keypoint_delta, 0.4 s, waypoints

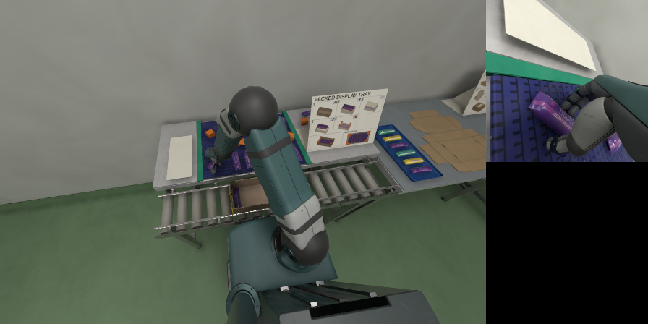R -148 732 504, 14 98 16, -77 0 64, 50, tips 15 14 124, 21 79 126, 4 79 125. Base. Head -7 56. Camera 1610, 0 83 56, 100 0 0

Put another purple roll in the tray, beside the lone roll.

R498501494496498524511498502t500507500i500493500m500495500 B500500500
